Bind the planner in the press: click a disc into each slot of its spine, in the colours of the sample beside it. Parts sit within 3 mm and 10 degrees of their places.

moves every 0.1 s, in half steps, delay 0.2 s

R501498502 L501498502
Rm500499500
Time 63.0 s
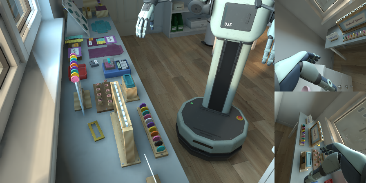C538 R509592477501600500451501413081t513490603i518589604m503590605r489590602e578515510 L602581398500600499548501588081t513510603i518411604m503411605r489410602e675520450

Ri498500500m500484499r500491501
Ri496500500m500463488r500464495
Ri496500500m501452468r502446473
Ri497500500m502463463r502455456
Rm502483472r502478459
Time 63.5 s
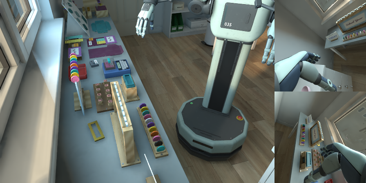C538 R509592477501600500451501413074t513490603i515589604m503563600r489567602e578515510 L602580398500600499548501588081t513510603i518411604m503411605r489410602e675520450

Rr501496477
Rm500498494
Rm500500496r500500497
R508506493500494500500t500503501i500497501
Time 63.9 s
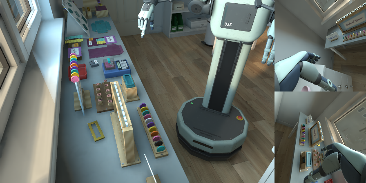C538 R509592477501600500451501413061t513490603i513589604m505537566r492533557e578515510 L602581398500600499548501588081t513510603i518411604m503411605r489410602e675520450

R518516479498486501500t500507501i500493501
R529528460498480501500t500510501i500490501m500500499
R539540446498480501500t500511500i500490500 L503500501
R546546436498480501500t500511500i500490500
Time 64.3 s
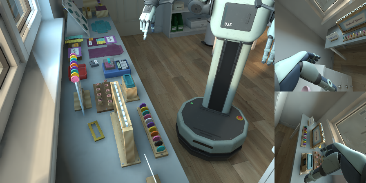C538 R511594474500600500457500410054t513494604i513584605m505537563r491533555e578515510 L602580398500600499548501588081t513510603i518411604m503411605r489410602e675520450

R551550432498480501500t500511500i500490500e495514479
R552550431498478501500t500511500i500489500e484508491
R551550432498478501500t500511500i500489500e476508491
R549550432498480501500t500510500i500488500e475514483
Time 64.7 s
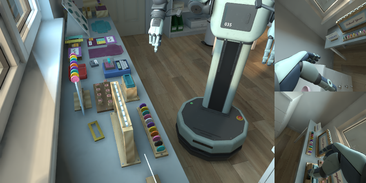C538 R521605459500600499471499404034t513507605i513571605m505537562r491533555e577519504 L602581398500600499548501588081t513510603i518411604m503411605r489410602e675520450

R550550430496480501500t500509500i500488500e471520478
R552550429496480501500t500508500i500489500e475528471
R552550429497478499500t500509500i500496500e472532467
R548548431498478501500t500509500i500495500e476538462
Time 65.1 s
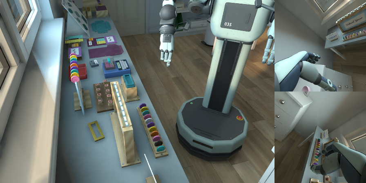C538 R531616444500600497486497401016t513519605i513557605m505537562r491533555e573521501 L602581398500600499548501588081t513510603i518411604m503411605r489410602e675520450

R547548435498480501500t500504500e482542460
R542542445498480501500t500504500e476538468
R532530457496480501500t500509497i501490497m500500499e473532478
R519516475496484501500t500501500i500499500m500499500
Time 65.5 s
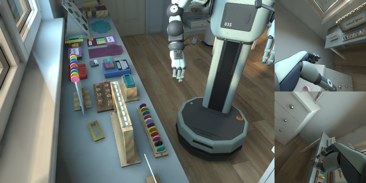C538 R541626429500600497502497400005t513527605i513551605m505537562r491533555e568528494 L602581398500600499548501588081t513510603i518411604m503411605r489410602e675520450

Rm500500501
R503500501m500500501
Rt500499500
hold
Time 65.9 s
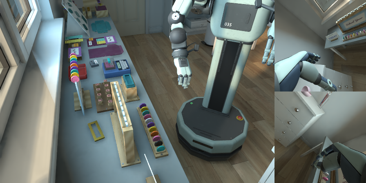C538 R545630424500600495511495401001t513529604i513549605m505536563r491533555e565533491 L602581398500600499548501588081t513510603i518411604m503411605r489410602e675520450

hold
hold
R499498504
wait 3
R501498502 B503499501
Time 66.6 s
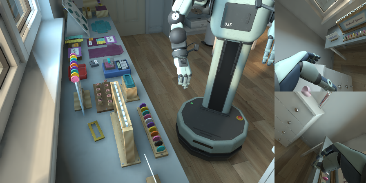C538 R545630424500600495511495401002t513529604i513550605m505537563r491533555e565532491 L602581398500600499548501588081t513510603i518411604m503411605r489410602e675520450

B511497504
B522494507
B533491511
B542488513
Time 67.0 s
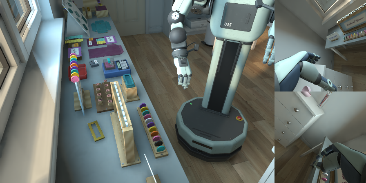C538 R544629422500600495512495401002t513529604i513550605m505537563r491533555e564532489 L602580396500600499547501588081t513510603i518411604m503411605r489410602e674520449

B547487515
B550487516
B549487516
B545488515
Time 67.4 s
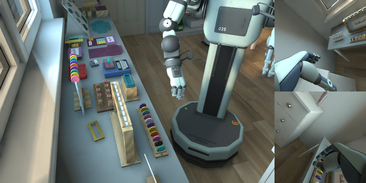C538 R535630404500600495516495401002t513529604i513550605m505537563r491533555e553533474 L593581380500600500544500590081t513510603i518411604m503411605r489410602e665520438

B539489513
B531491510
B521494507
hold
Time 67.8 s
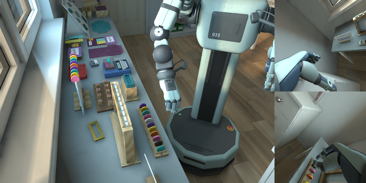C538 R527630386501600495520495402002t513529604i513550605m505537563r491533555e543532456 L587581365500600499540500592081t513510603i518411604m503411605r489410602e656520425

R504494505500500500500
hold
hold
R497504499
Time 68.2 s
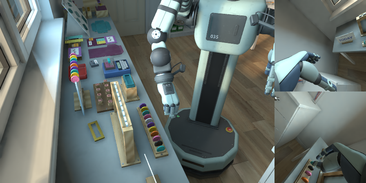C538 R526629383501600495521495402002t513529604i513550605m505537563r491533555e540532451 L586580362500600499539501592081t513510603i518411604m503411605r489410602e653520421

hold
hold
hold
hold
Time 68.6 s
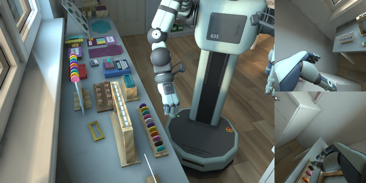C538 R526630382501600496521495402002t513529604i513550605m505537563r491533555e540532451 L586581362500600499539500592081t513510603i518411604m503411605r489410602e653520421

hold
R489506498
R475514494
R460528488
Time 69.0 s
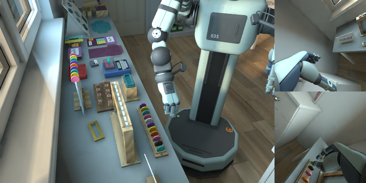C538 R526629383501600495521495402002t513529604i513550605m505537563r491533555e540532451 L586581362500600499539501592081t513510603i518411604m503411605r489410602e653520421

R453542487
R458556489
R468564492
R482556496
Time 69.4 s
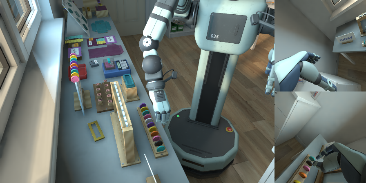C538 R517637380501600496521495402002t513529604i513550605m505537563r491533555e533538448 L586581362500600499539501592081t513510603i518411604m503411605r489410602e653520421

R493538498
R499518503
hold
hold
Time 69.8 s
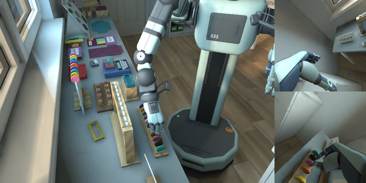C538 R513648379501600496521496402002t513529604i513550605m505537563r491533555e528548444 L586581362500600499539501592081t513510603i518411604m503411605r489410602e653520421

hold
R502508499
R501516497499500498500
R500520500
R498520501
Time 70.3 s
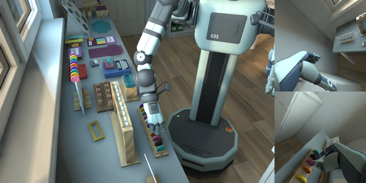C538 R513648379501600495521495402002t513529604i513550605m505537563r491533555e527549444 L586581362500600499539501592081t513510603i518411604m503411605r489410602e653520421

R501520502
R501514502t500501500i500499500
R501508502t500504500i501495500
hold
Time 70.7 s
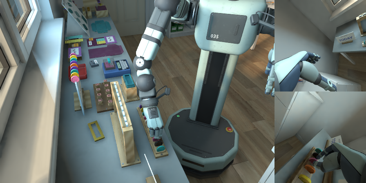C538 R513653379502600495521495402002t513529604i513550605m505537563r491533555e526553442 L586581362500600499539501592081t513510603i518411604m503411605r489410602e653520421

Rt500504500i501495500
Rt499500500i500498499
Rt500504499i500494498m500500498r500501499
Rt501506498i501493497m500500497r500500497
